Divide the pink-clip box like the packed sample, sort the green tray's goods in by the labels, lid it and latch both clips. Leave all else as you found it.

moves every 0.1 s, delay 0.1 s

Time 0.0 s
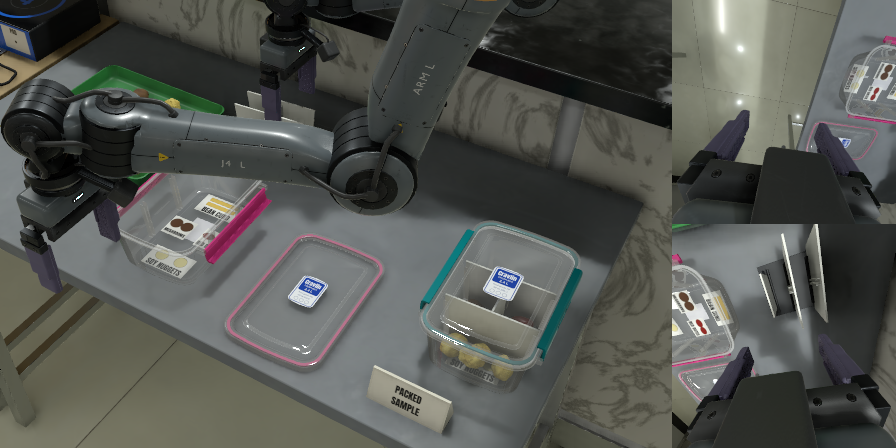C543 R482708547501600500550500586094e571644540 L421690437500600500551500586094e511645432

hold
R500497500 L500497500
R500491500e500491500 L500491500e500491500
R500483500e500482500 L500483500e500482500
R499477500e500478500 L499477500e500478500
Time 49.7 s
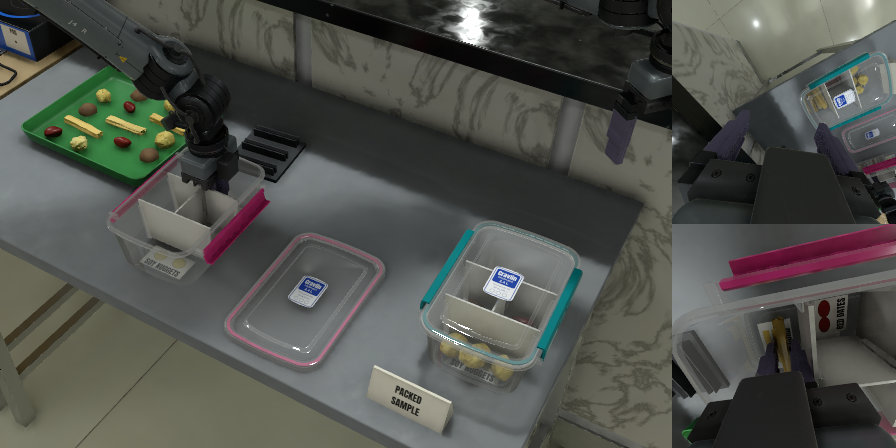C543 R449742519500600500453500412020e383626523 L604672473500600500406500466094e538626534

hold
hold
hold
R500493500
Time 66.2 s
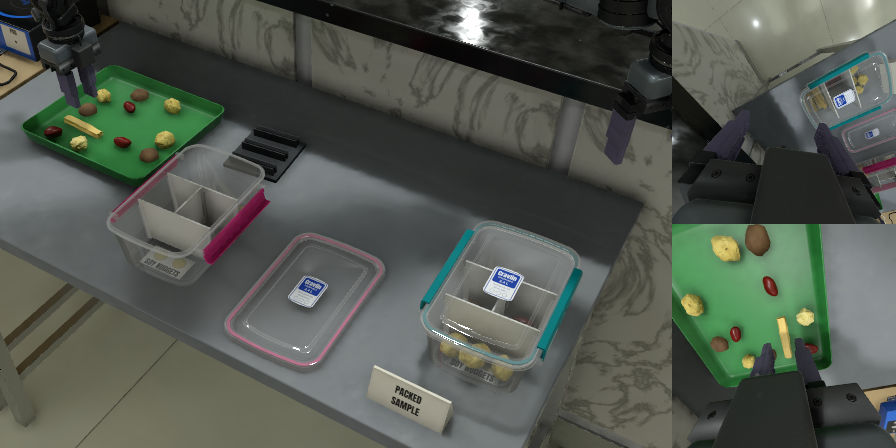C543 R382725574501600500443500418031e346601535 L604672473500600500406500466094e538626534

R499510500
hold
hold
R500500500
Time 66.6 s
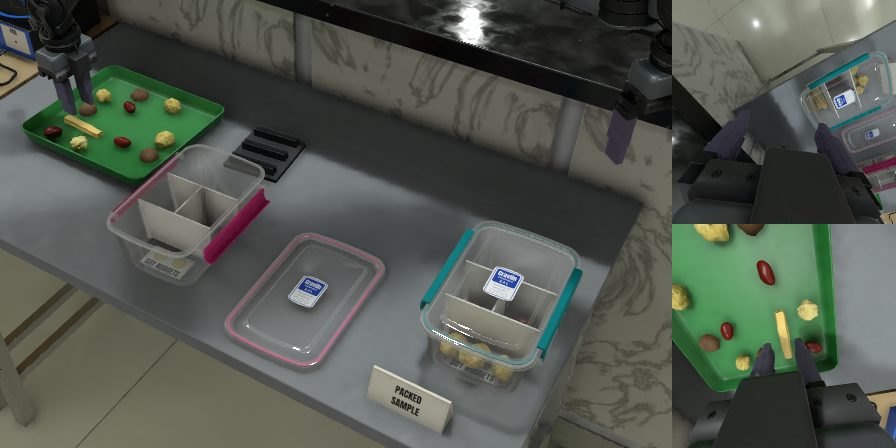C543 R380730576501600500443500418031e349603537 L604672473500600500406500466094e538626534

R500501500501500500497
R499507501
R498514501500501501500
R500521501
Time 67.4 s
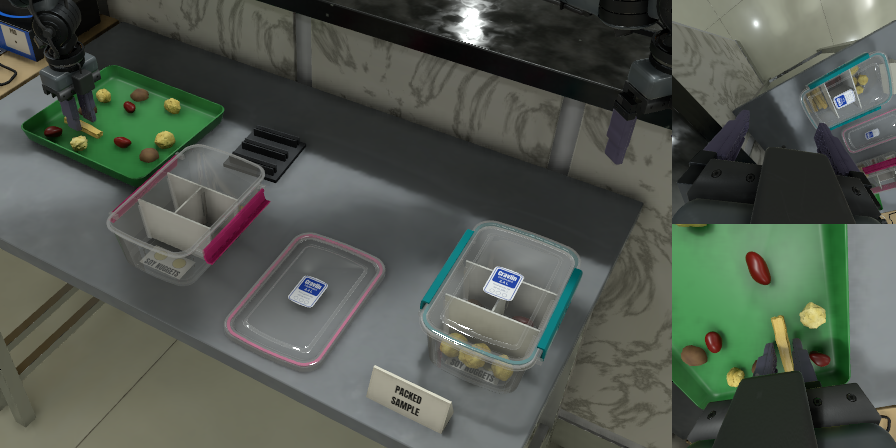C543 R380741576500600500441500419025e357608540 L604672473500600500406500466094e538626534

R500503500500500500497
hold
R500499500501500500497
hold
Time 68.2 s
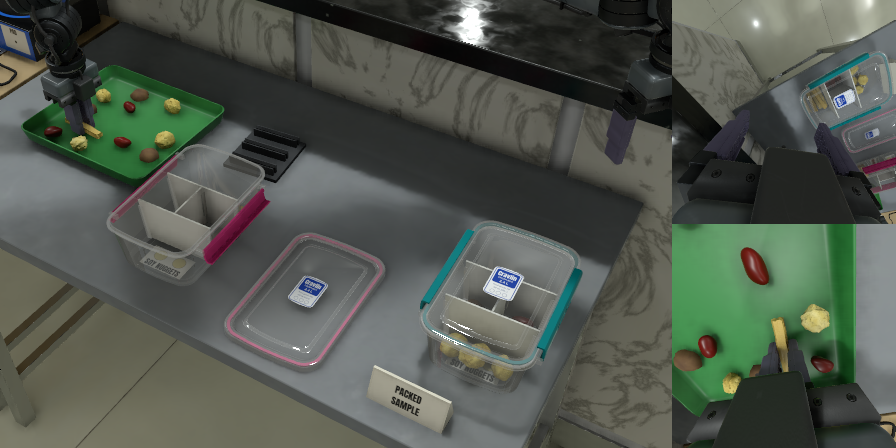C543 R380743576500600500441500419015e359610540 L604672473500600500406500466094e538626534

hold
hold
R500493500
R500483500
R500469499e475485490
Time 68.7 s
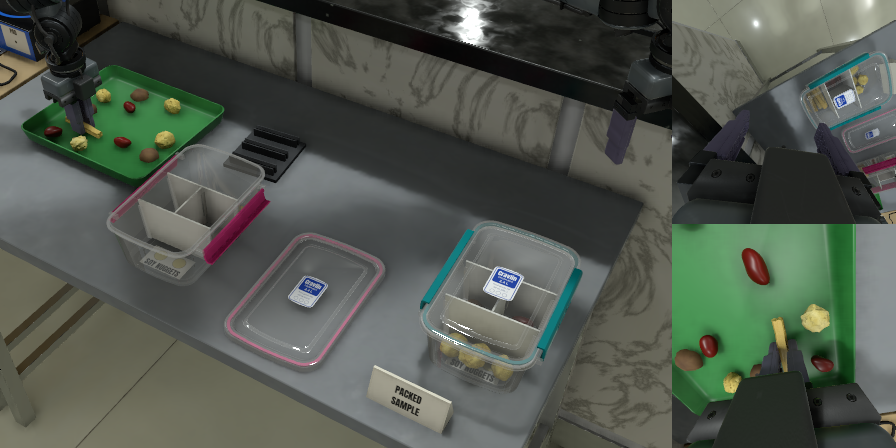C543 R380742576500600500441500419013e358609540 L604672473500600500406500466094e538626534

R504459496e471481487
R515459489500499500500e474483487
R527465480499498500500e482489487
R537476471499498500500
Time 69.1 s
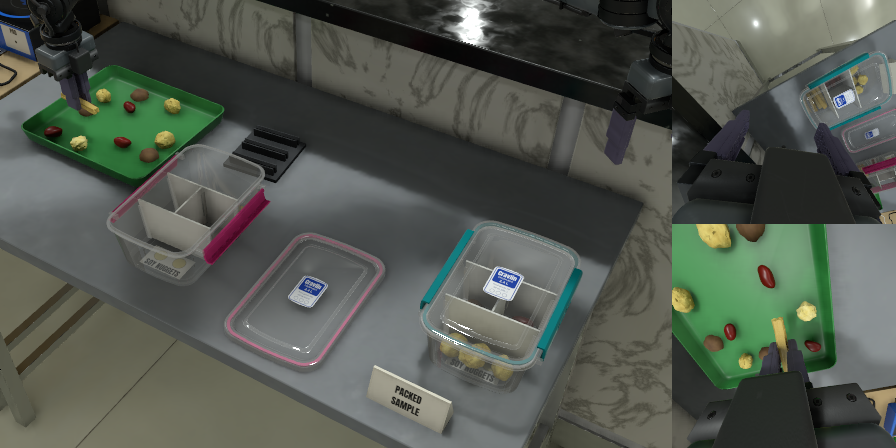C543 R382726574500600501442501419013e347601535 L604672473500600500406500466094e538626534

R543485467500498500500
R546489465500498500500
R546490466499498500500
R545491466499498500500
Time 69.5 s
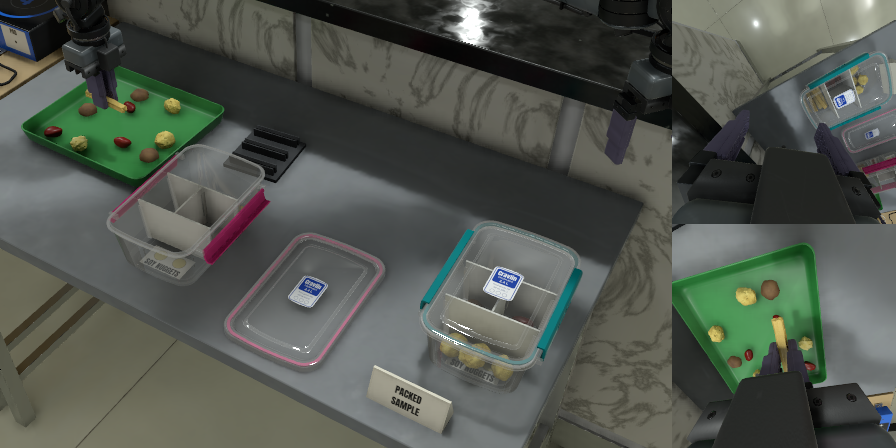C543 R400717561500600501445500417013e346602530 L604672473500600500406500466094e538626534

R545492466500497500500e514516490
R545494465e517518489
R545495466500498500500
R546496467500497500500
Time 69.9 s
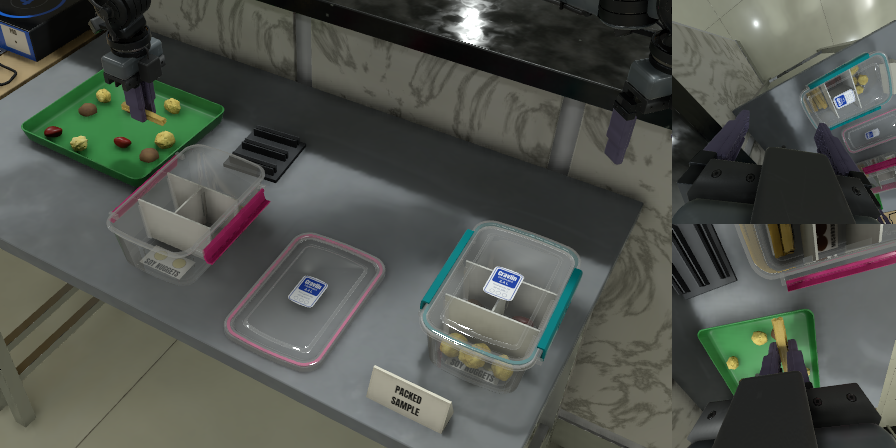C543 R420714546500600500447500415013e352609526 L604672473500600500406500466094e538626534

R545497466
R545498465500498500500
R543501467500498500500
R534512474500498500500
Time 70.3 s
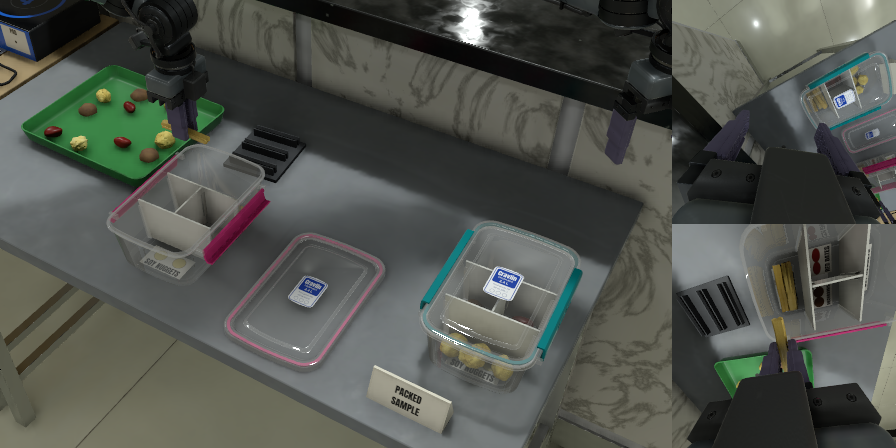C543 R440712531500600500451500413013e363617523 L604672473500600500406500466094e538626534

R523524483
R511533492
R504536498
R500534500
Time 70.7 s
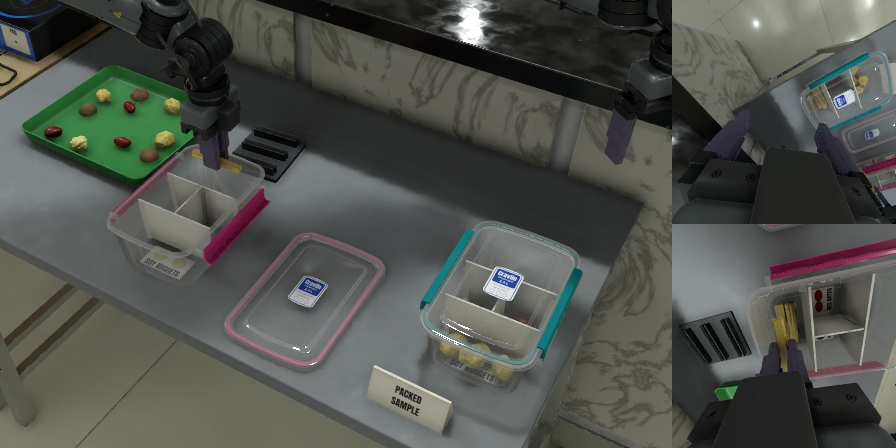C543 R452722523499600501452500412013e375623525 L604672473500600500406500466094e538626534

R499530500499500499504
R499522500
R500515500500500500507
R500508500
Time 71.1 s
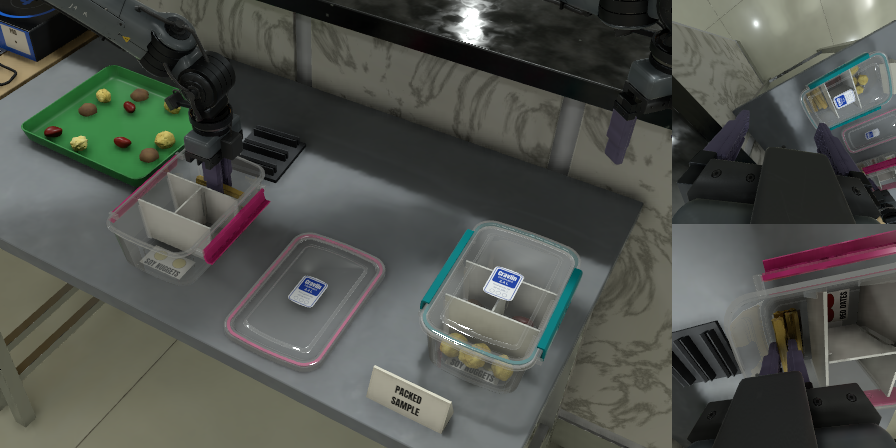C543 R451735523500600500452500412013e381624527 L604672473500600500406500466094e538626534

hold
hold
hold
hold
R500491500
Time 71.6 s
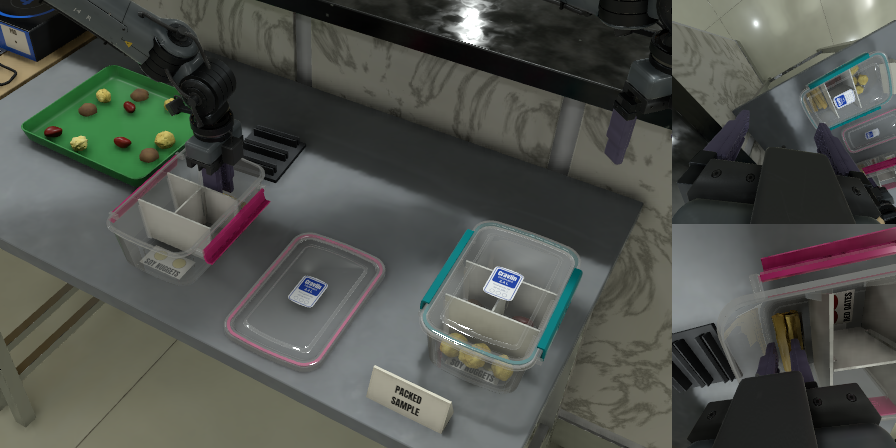C543 R451737523500600500452500412020e383625527 L604672473500600500406500466094e538626534

R500481500
R500469500
R499459501500499500506
R493458509500498500500
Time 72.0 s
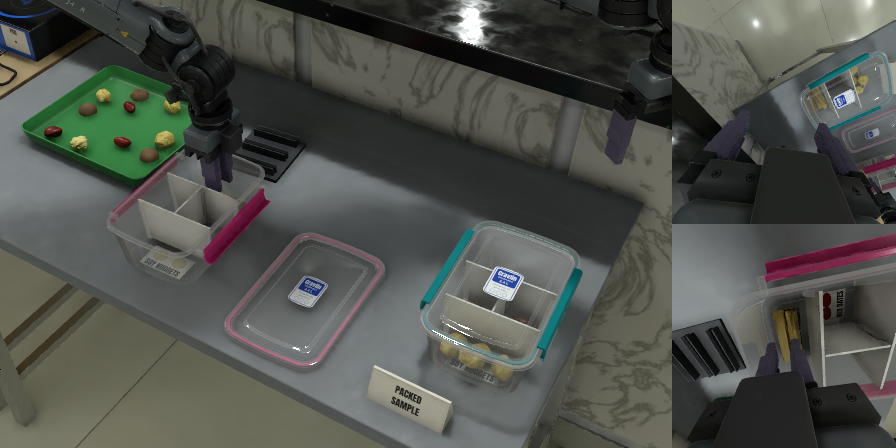C543 R452729523500600500452500412020e378623527 L604672473500600500406500466094e538626534

R485464519500496500517
R476480533500492500500
R468496544500487500516e481493490
R464503549500479500500
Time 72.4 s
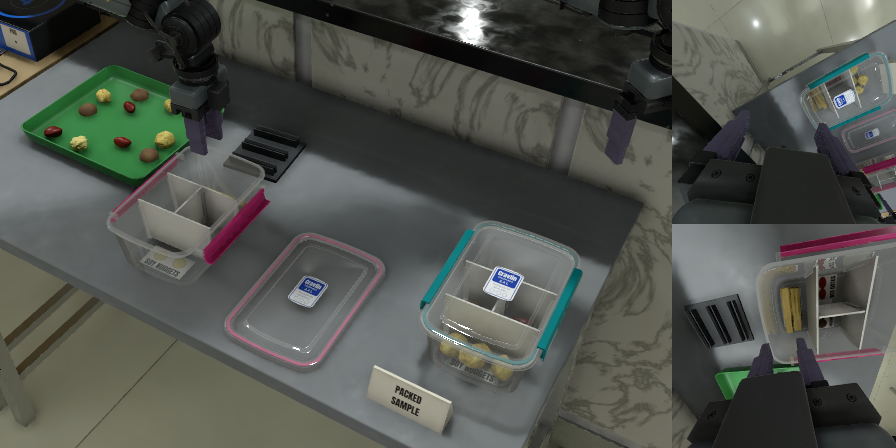C543 R445714531500600500458500409037e367620523 L604672473500600500406500466094e538626534

R464505548500470500500
R465506548500459500500
R467509546500452500500
R472518537500457500500
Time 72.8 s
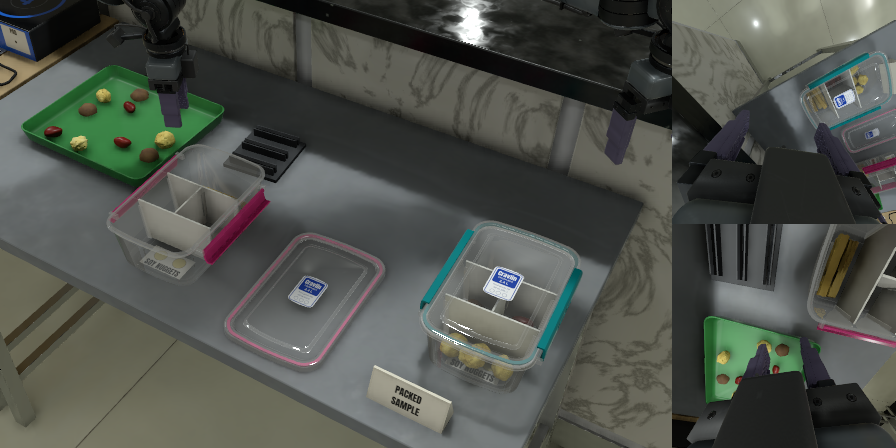C543 R430716552500600500503500400045e363618518 L604672473500600500406500466094e538626534

R479527529500466500500
R488526516500480500500
R496520507
R499511501501499501500
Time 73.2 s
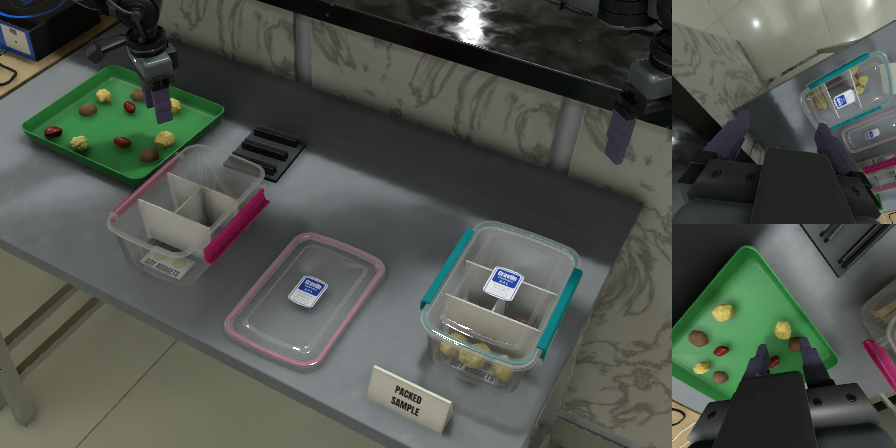C543 R420726565501600499552499414045e367621517 L604672473500600500406500466094e538626534

hold
hold
R500507500500501500497
R501515500
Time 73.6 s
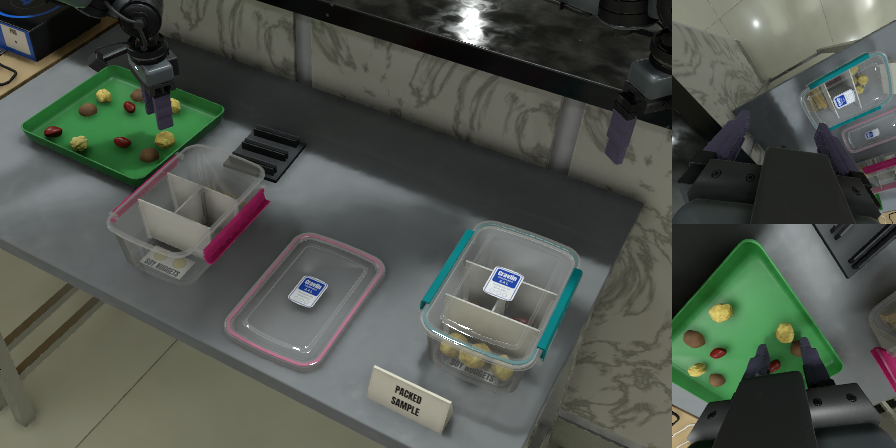C543 R420729565500600500553500415045e368621518 L604672473500600500406500466094e538626534

R501521500
R500523500
R500521500500500500497
R501516500
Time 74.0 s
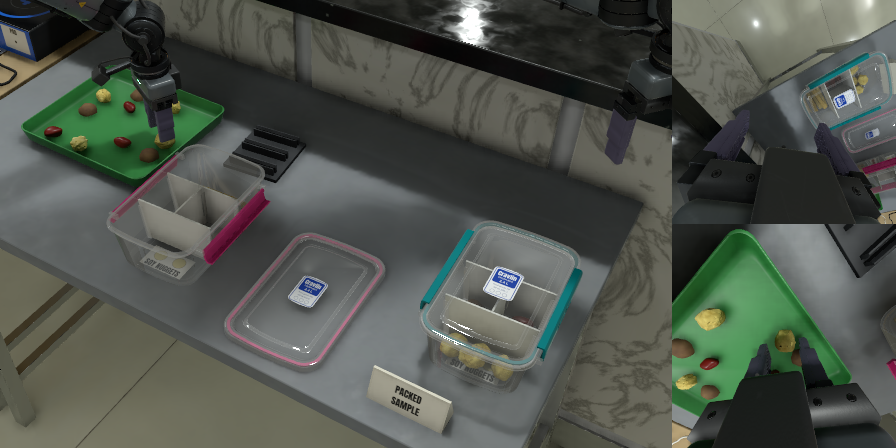C543 R420737565500600500552500415042e372622521 L604672473500600500406500466094e538626534

R500509500500500500497
hold
R499500500500500500497
hold
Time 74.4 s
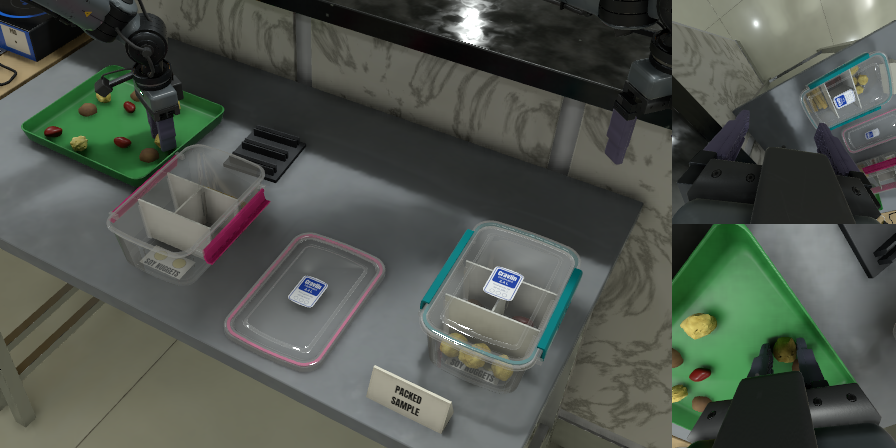C543 R420742565500600500552500415036e375623523 L604672473500600500406500466094e538626534

R500500500500500500497
hold
R500500500500500500497
hold
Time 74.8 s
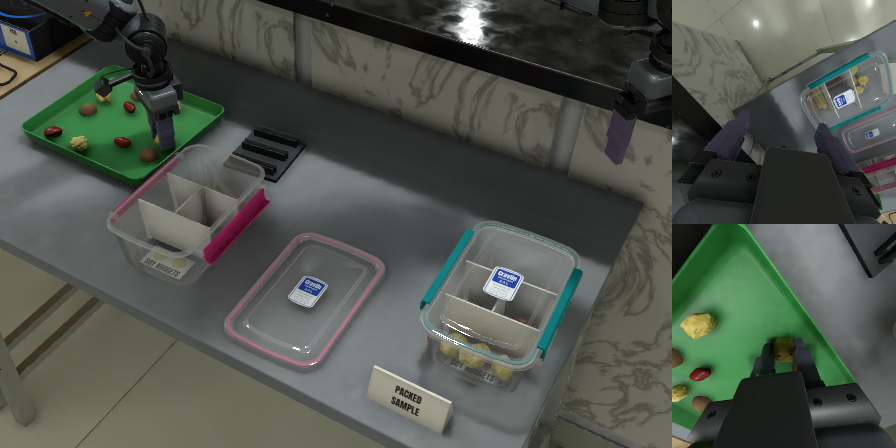C543 R420742565500600500552500415030e375623523 L604672473500600500406500466094e538626534

hold
hold
R500500500500500500497
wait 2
R500491500
R500480500e489497490
R500467500
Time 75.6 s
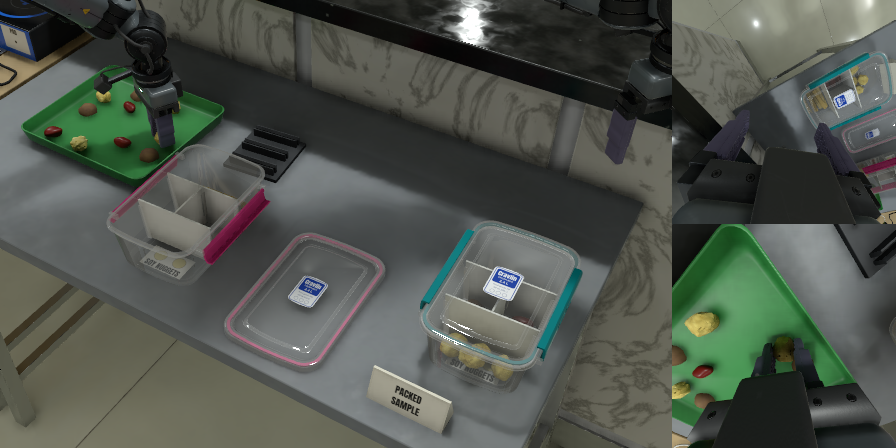C543 R420739565500600500552500415029e374623522 L604672473500600500406500466094e538626534

R500456497
R501451488
R502455476
R503470458
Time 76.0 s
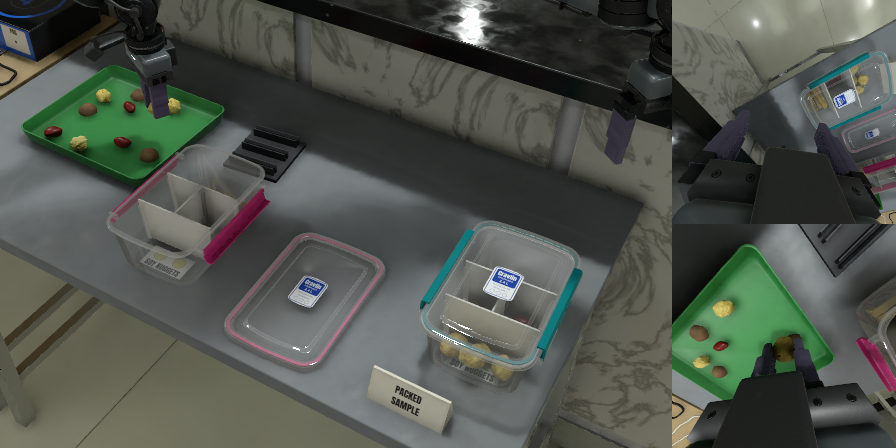C543 R420720561500600500552500415029e365620515 L604672473500600500406500466094e538626534

R504484446
R505492439
R506494439
R506495439
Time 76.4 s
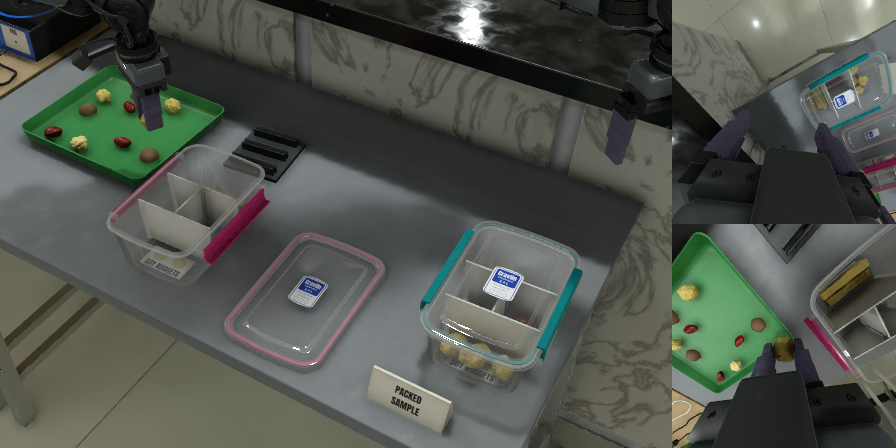C543 R422713538500600500552500415029e356615502 L604672473500600500406500466094e538626534

R505496439
R505498440
R505499440
R505503442e501500497
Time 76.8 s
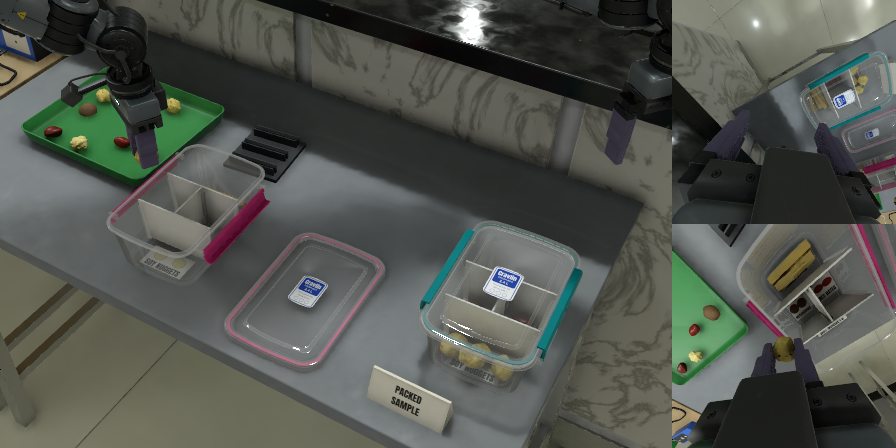C543 R425711511500600500552500415029e349609498 L604672473500600500406500466094e538626534

R504508447
R503521466
R502534486
R501541497
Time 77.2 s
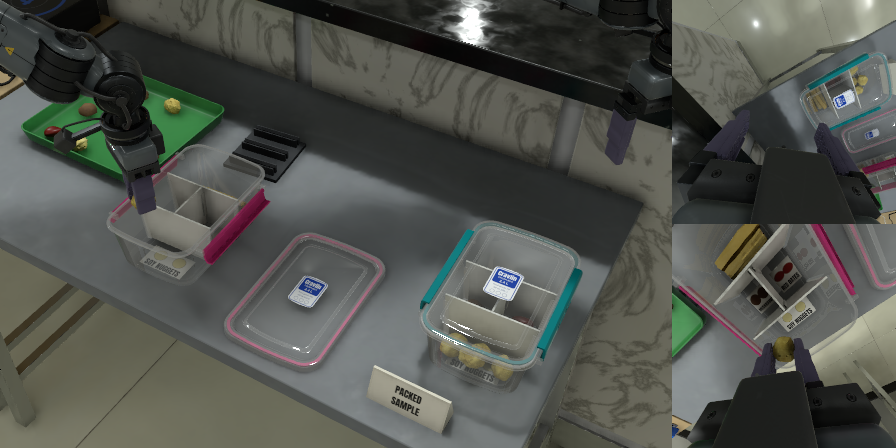C543 R426718492500600500552500414029e352611496 L604672473500600500406500466094e538626534

R500540500
R500537500
R500533500500499500504
R500525500
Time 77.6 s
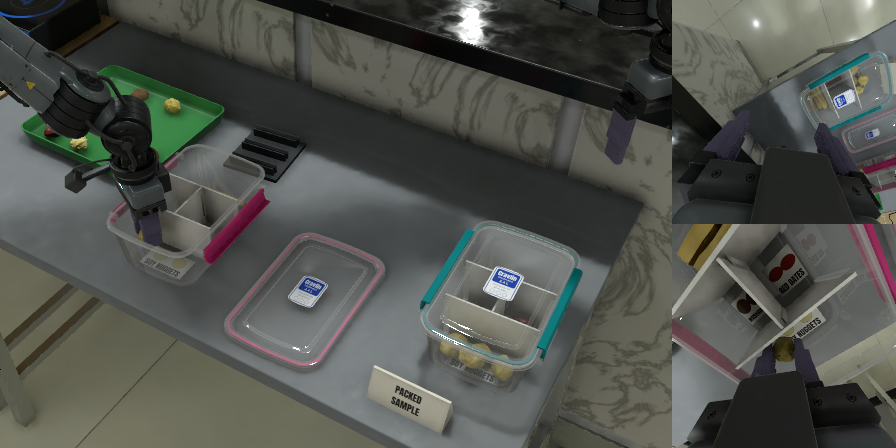C543 R427735492500600500552500415029e361617496 L604672473500600500406500466094e538626534

R500517501500500500507
R499509500
hold
hold
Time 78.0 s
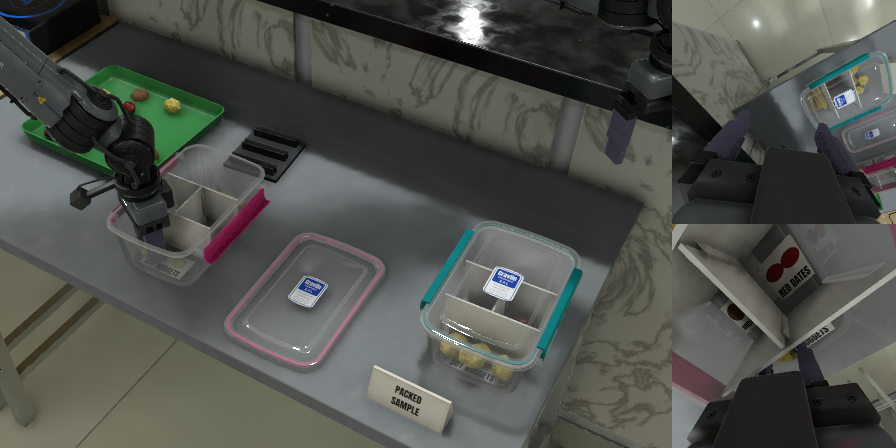C543 R426742492500600500552500415036e366620496 L604672473500600500406500466094e538626534

hold
hold
R500492500
R500483500
R500471500
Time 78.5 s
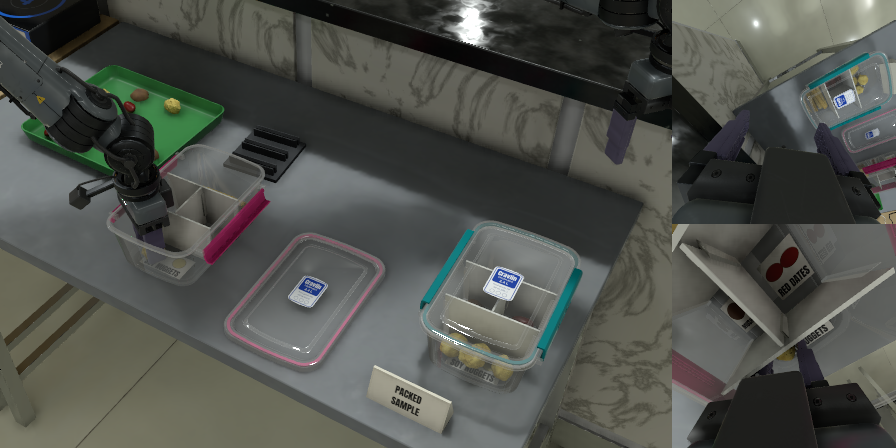C543 R427740492500600500552500415036e365619496 L604672473500600500406500466094e538626534

R500461501
R499455501
R497456504500499500503
R489467518500498500500
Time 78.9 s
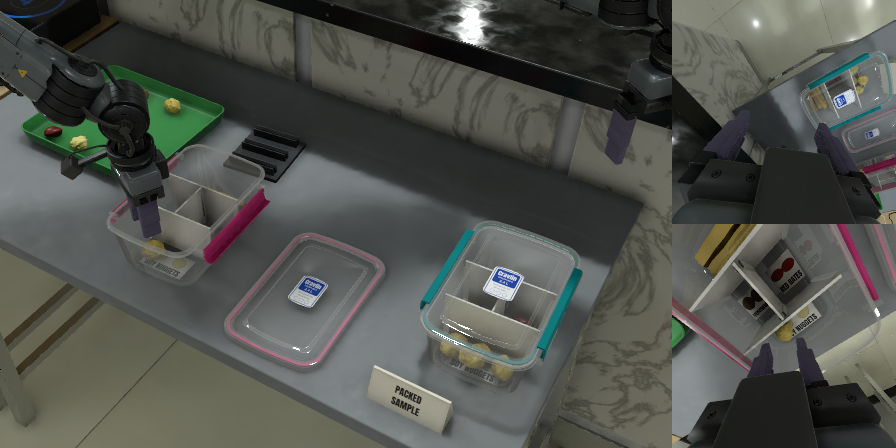C543 R426724492500600500552500415036e356614496 L604672473500600500406500466094e538626534

R479480533500497500507
R472492544500496500500
R470499547500495500508
R470502548500494500500
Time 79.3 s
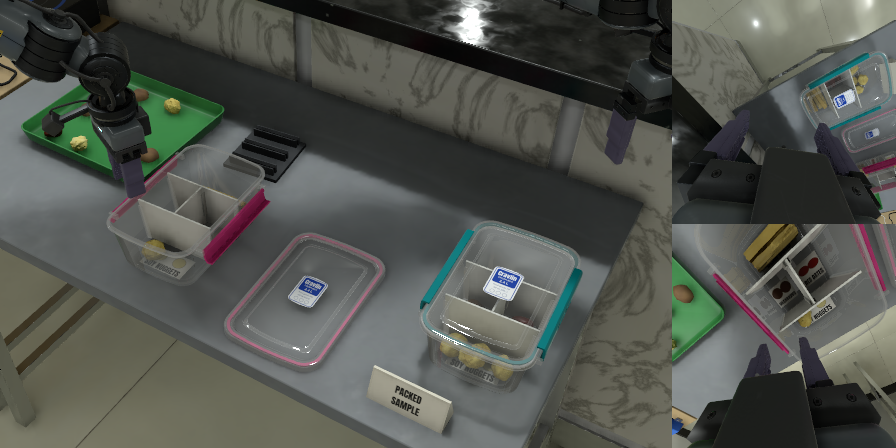C543 R418714505500600500556500417043e346605496 L604672473500600500406500466094e538626534

R470503548500495500500
R470504548500495500500
R469505548500495500500
R469506547500495500500
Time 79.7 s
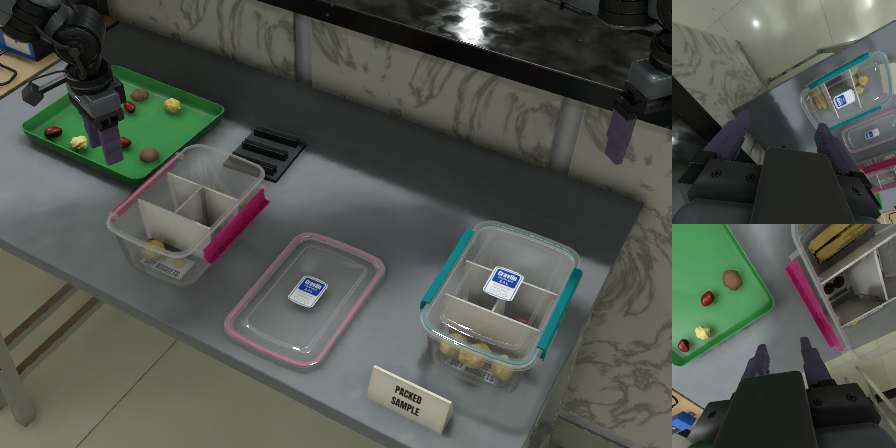C543 R405716526500600500563500422046e342602499 L604672473500600500406500466094e538626534

R470507547500495500503
R470508547500495500500
R471509547500495500500
R474514542500495500500
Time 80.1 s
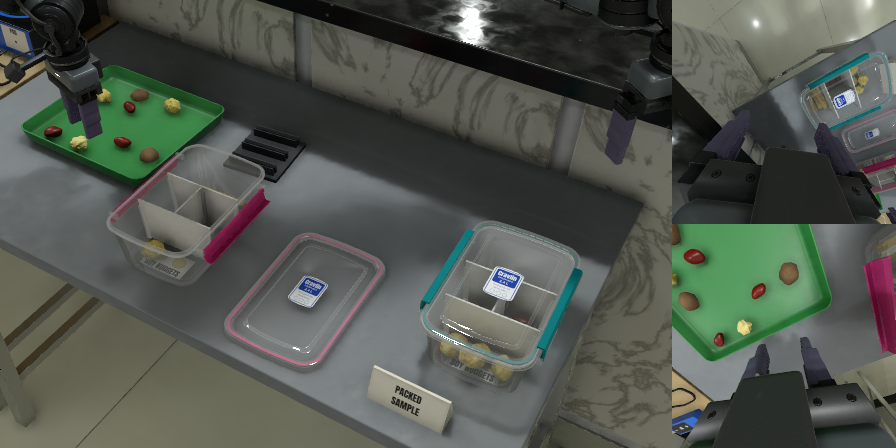C543 R391719547500600500569500427046e342602507 L604672473500600500406500466094e538626534

R479520534500496500500
R487520520
R495517508
R499510501
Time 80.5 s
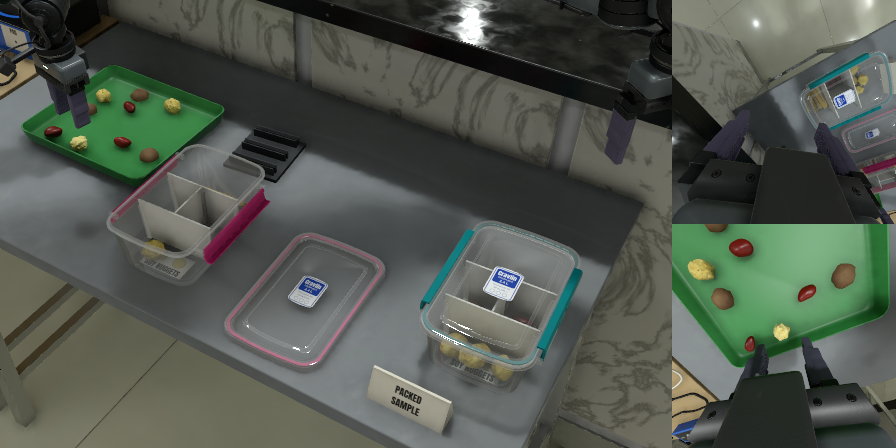C543 R382726561500600500573500431049e345606516 L604672473500600500406500466094e538626534

R500503500
hold
hold
R500507500500500500497
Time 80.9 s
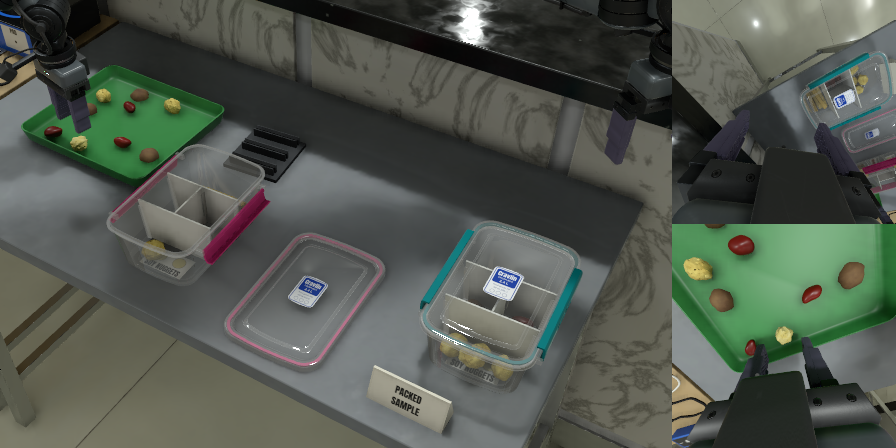C543 R382729562500600500573500431049e347607517 L604672473500600500406500466094e538626534

R499515500
R500521500
R500524500
R500521500
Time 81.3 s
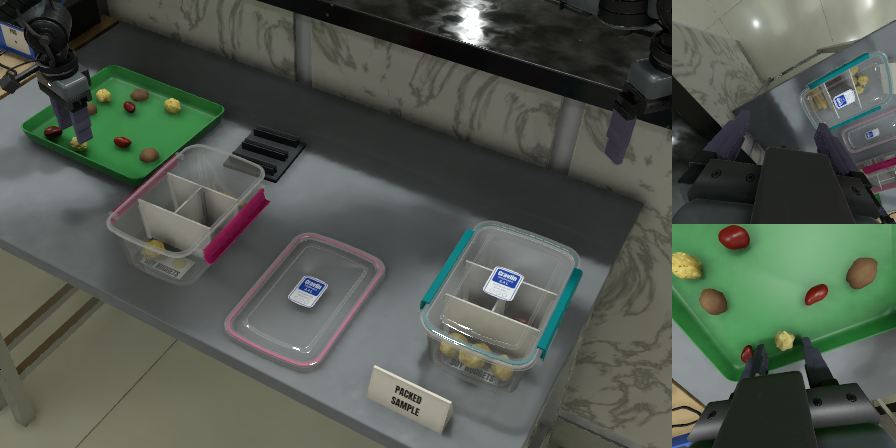C543 R381736561500600500573500431047e350609519 L604672473500600500406500466094e538626534

R500516500500500500497
R499509500
R500503500500500500497
hold
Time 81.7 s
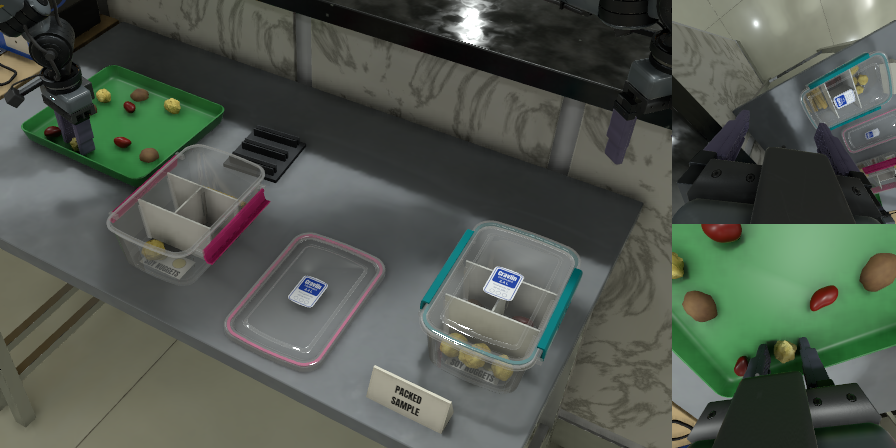C543 R381742562500600500573500431040e355612521 L604672473500600500406500466094e538626534

R500499500500500500497
hold
R500500500500500500497
hold
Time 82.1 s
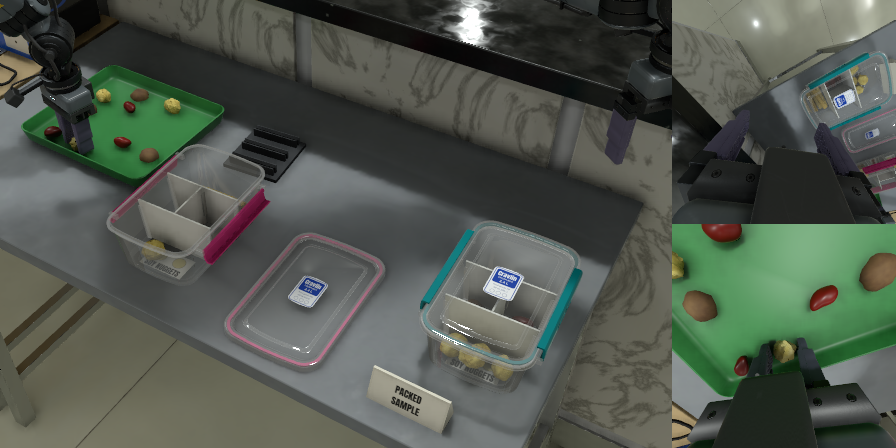C543 R381742562500600500573500431034e355612521 L604672473500600500406500466094e538626534

R500500500500500500497
hold
hold
R500500500500500500497
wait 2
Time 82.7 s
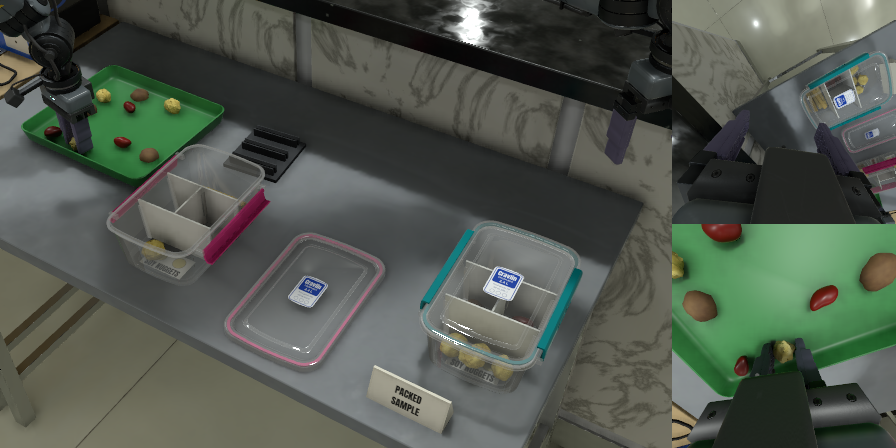C543 R381742562500600500573500431032e355612521 L604672473500600500406500466094e538626534

R500493500e496498494
R500483499
R500469497
R503459496
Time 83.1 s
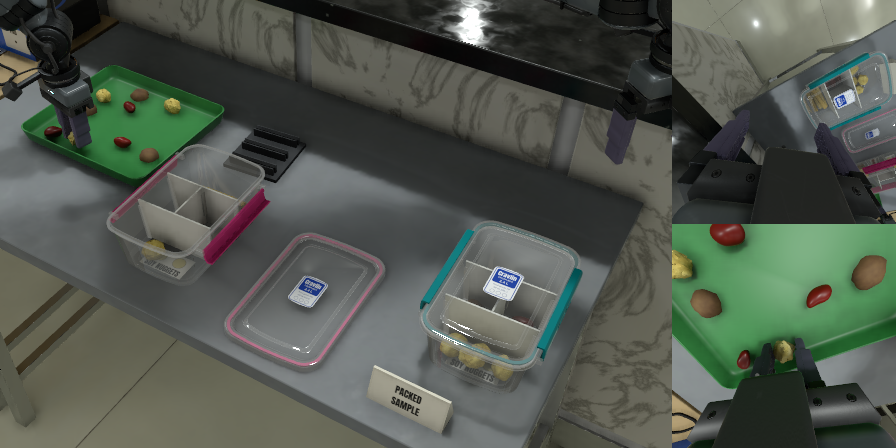C543 R381736561500600500573500431031e352611519 L604672473500600500406500466094e538626534

R511459485
R520465472
R527476461
R531485456
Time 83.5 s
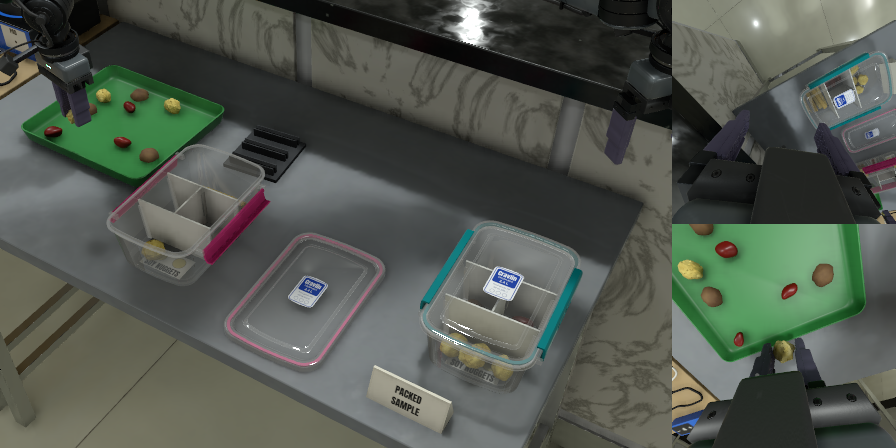C543 R387720553500600500573500431031e343604511 L604672473500600500406500466094e538626534

R533490453
R533490453
R533491454
R533492454
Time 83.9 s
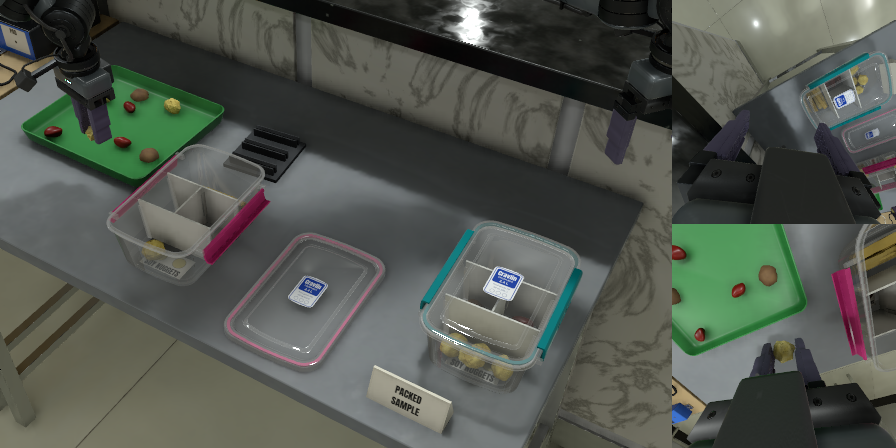C543 R402715533500600500573500431031e342602502 L604672473500600500406500466094e538626534

R533494454
R532495454
R533496454
R533496454
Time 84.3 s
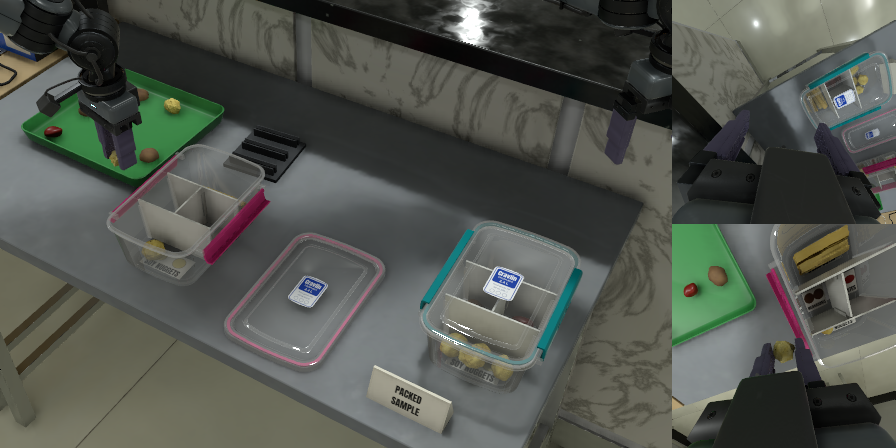C543 R416712512500600500573500431031e344603496 L604672473500600500406500466094e538626534

R533497454
R531499455
R529506459
R524515466
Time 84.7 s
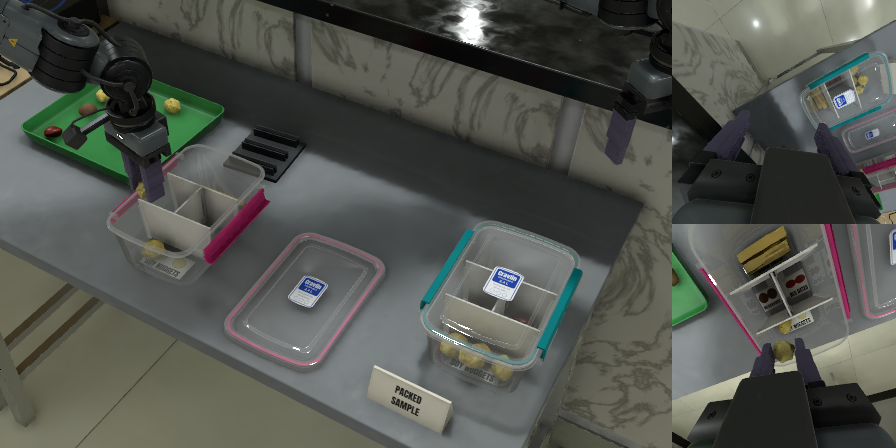C543 R431711492500600500572500431031e352610495 L604672473500600500406500466094e538626534

R514526480
R505534494
R500538501
R500537500
